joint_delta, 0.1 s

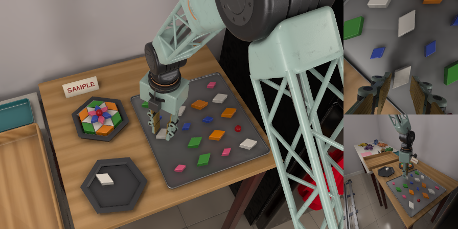R joints -5 43 106 0 32 57, 786 64 49, 0 0 -100, -79 -61 0, 40. Torso joints 149. Camera 184 319 1026, 53 -25 -81, -38 -92 4

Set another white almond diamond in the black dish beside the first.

R500506503500490501500
